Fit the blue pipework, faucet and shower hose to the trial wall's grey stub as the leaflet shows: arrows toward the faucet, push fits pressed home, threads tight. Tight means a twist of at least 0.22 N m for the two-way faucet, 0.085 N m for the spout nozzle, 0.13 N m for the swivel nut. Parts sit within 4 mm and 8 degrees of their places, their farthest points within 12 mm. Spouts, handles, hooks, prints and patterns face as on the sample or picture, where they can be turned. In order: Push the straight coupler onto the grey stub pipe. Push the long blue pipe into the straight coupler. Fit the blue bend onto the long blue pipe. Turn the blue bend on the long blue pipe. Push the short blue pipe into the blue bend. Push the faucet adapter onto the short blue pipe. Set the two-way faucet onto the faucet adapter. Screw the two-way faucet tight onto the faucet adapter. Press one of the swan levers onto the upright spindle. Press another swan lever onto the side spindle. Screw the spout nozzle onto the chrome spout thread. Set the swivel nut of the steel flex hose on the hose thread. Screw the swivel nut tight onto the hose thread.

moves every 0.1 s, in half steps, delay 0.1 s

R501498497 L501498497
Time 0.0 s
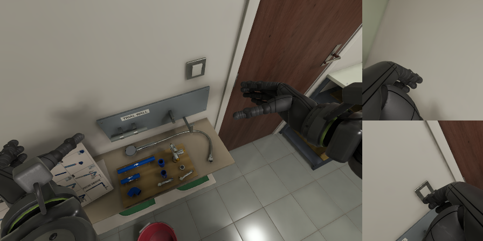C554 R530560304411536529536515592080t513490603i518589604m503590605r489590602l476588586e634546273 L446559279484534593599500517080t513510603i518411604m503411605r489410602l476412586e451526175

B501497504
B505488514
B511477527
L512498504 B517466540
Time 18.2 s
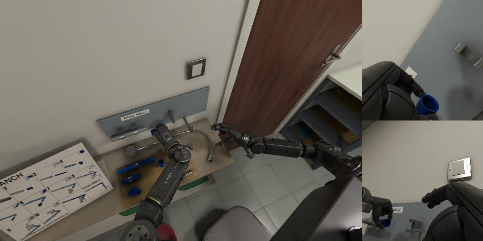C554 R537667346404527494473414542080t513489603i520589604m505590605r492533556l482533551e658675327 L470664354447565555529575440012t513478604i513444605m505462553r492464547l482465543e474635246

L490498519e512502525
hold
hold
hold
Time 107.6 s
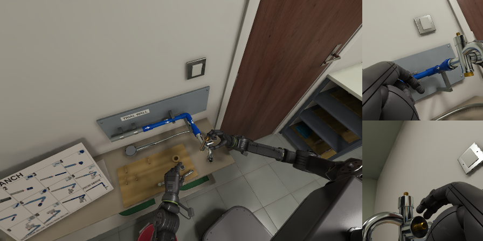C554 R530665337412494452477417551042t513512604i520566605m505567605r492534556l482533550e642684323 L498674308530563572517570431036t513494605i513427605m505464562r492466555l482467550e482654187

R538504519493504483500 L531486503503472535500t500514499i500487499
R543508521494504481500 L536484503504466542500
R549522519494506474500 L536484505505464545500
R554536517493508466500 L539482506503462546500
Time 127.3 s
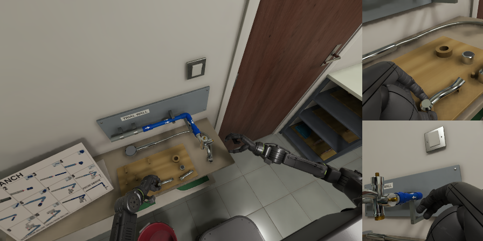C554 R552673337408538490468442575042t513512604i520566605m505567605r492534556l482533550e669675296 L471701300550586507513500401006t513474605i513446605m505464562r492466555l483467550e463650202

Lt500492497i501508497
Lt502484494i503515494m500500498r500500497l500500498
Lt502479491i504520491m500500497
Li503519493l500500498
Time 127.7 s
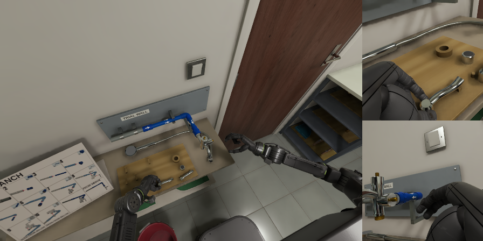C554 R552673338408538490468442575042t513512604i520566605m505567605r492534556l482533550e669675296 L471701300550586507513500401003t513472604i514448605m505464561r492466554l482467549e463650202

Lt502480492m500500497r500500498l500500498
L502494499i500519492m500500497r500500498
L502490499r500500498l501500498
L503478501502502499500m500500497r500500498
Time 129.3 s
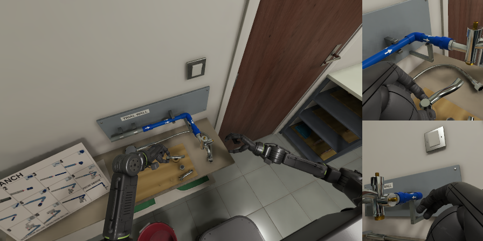C554 R552673338408538490468442575042t513512604i520566605m505567605r492534556l482533550e669675296 L485660317551586492488497401003t513471604i513448605m505463553r491465547l482465543e460646225

L562412548476492499500e499420584
L570422545483488500500e504422574
L579438542493486503500e506434553
L591460534506482504500e505452535
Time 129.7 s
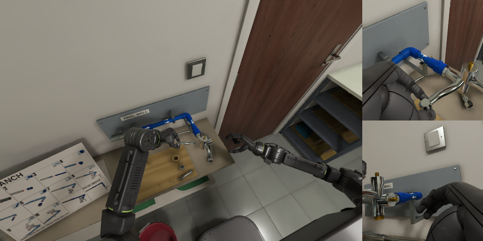C554 R552674338408538490468442575042t513512604i520566605m505567605r492534556l482533550e669675296 L496646326552584483494483402003t513471604i513448605m505463553r491465547l482465543e459633240

L600478529517480504500e504470522
L600490524522480502500e505490517
L591494522524482501500e509502522
L571498515520486501500
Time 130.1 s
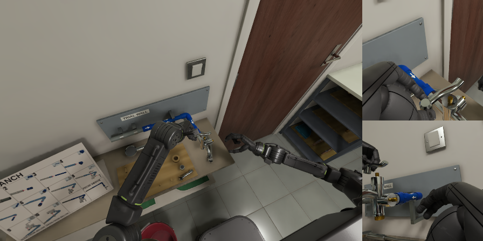C554 R553673337408538490468442575042t513512604i520566605m505567605r492534556l482533550e669675296 L513642332551586496506492401003t513471604i513448605m505463553r491465547l482465543e460626245

L549498508513490501500t503481493r500499500
hold
L511498500
L503500497502500499500
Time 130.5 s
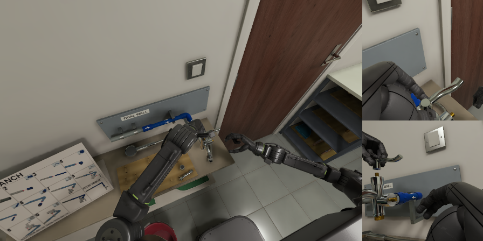C554 R553673338408538490468442575042t513512604i520566605m505567605r492534556l482533550e669675296 L521642334550587505512499401003t513471604i513448605m505463553r491464547l482465543e462627248

L501500497
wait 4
L499500498
hold
hold
hold
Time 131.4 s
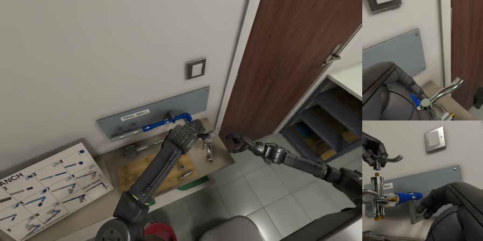C554 R553673338408538490468442575042t513512604i520566605m505567605r492534556l482533550e669675296 L521642334550586506512500401003t513471604i513448605m505463553r491464547l482465543e462627248

L501500497502502499500
L502502495505504496500
L501504493506504493500
L502508495
L501508497
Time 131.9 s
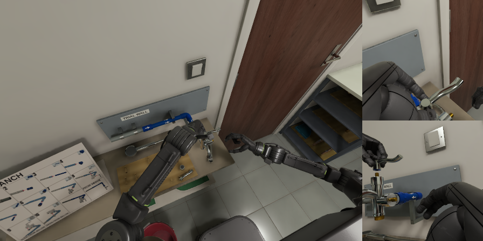C554 R553673338408538490468442575042t513512604i520566605m505567605r492534556l482533550e669675296 L521643334552585507510502401003t513471604i513448605m505463553r491464547l482465543e461628247

L501510497
L501510497
L501510497
L501510497
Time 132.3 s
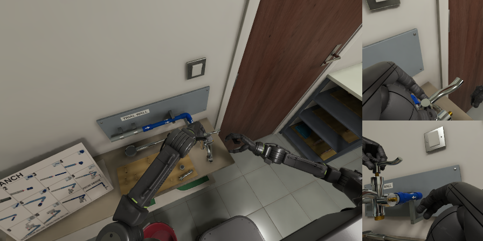C554 R553673338408538490468442575042t513512604i520566605m505567605r492534556l482533550e669675296 L521645334553585507510502401003t513471604i513448605m505463553r491464547l482465543e461629246

L501510497
L501508497
hold
hold
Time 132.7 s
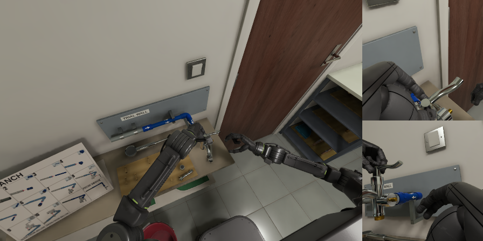C554 R553673338408538490468442575042t513512604i520566605m505567605r492534556l482533550e669675296 L522647334553585507510502401003t513471604i513448605m505463553r491464547l482465543e461630245

hold
Lt501490497i501510497
L499498498t499500500i500501500
Lt500501500i500499500
Lt500501500i500498500
Lt500501500i500498500
Lt500502500i500498500
Lt500507500i500495500m500500502r500502502l500500501
Lt500506500i500496500m500501506r500501503l500502505
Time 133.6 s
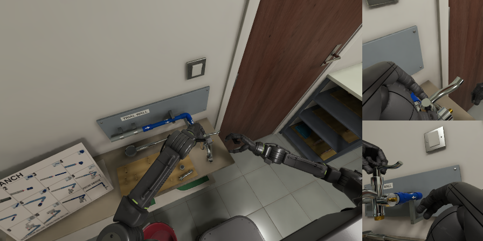C554 R553673338408538490468442575042t513512604i520566605m505567605r492534556l482533550e669675296 L521647334553585507510502401008t513474605i513445605m505463553r491464547l482465543e461630245

Li500498500m500501506r500501506l500501503
L499496498m500500506r500501505
L497494499m500500502r500500503l500500501
L495488498m500500502r500500502
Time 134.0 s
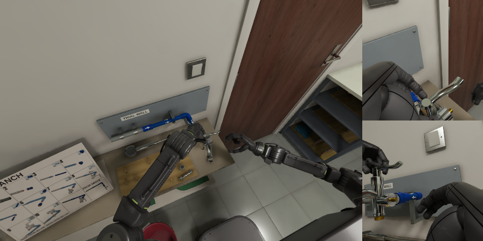C554 R553673338408538490468442575042t513512604i520566605m505567605r492534556l482533550e669675296 L521647334553585507510502401015t513480605i513441605m505464559r491466553l482466546e461630245

L492480497m500500502l500500502
L491474499505498502500
L491472506508494503500r500501501
L498476512513488506500l501500501
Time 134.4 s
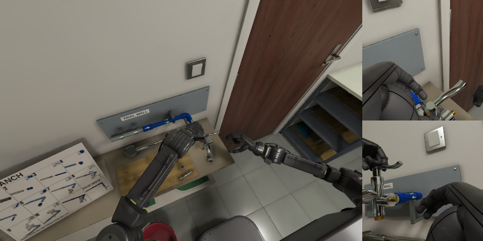C554 R553673338408538490468442575042t513512604i520566605m505567605r492534556l482533550e669675296 L520644334553585508510503401015t513480605i513441605m505464562r491466555l481466548e461629245

L505480517516482507500
L507486517516482507500
L508490514513486506500
L505494507508492503500l500501501
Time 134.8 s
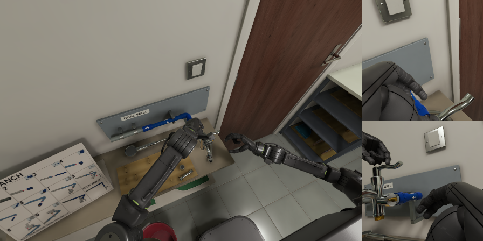C554 R553673338408538490468442575042t513512604i520566605m505567605r492534556l482533550e669675296 L520640337548585519519511402015t513480605i513441605m505464562r492467555l482466549e461628246

L503496503505496502500
hold
hold
hold
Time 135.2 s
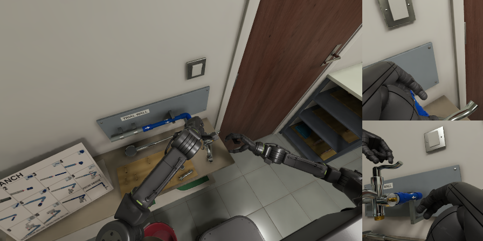C554 R553673338408538490468442575042t513512604i520566605m505567605r492534556l482533550e669675296 L520640338546585524522516404015t513480605i513441605m505464562r492467555l482467550e461629247

L501504497
L501510497
L503516497
L503518497
L501520497
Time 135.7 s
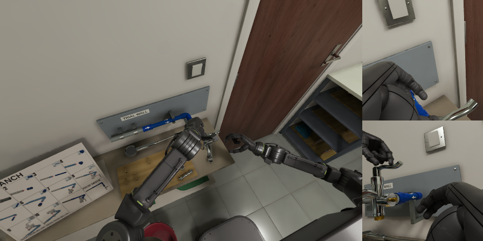C554 R553673338408538490468442575042t513512604i520566605m505567605r492534556l482533550e669675296 L520641338546585525522516404015t513480605i513441605m505464562r492467555l482467550e461629247

L502522499t499500500
L503528501
L503530503
L503532503t495502501
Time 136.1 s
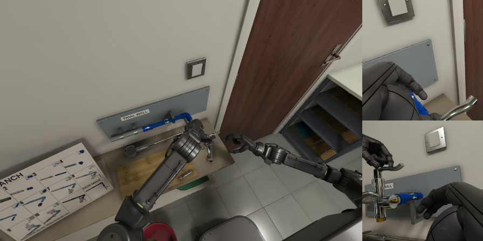C554 R552673337408538490468442575042t513512604i520566605m505567605r492534556l482533550e669675296 L520643337546585525522516404013t516478604i513441605m505464562r492467555l482467550e461630246

L504534505t493503501
Lt491504501
Lt489505501
Lt487506501
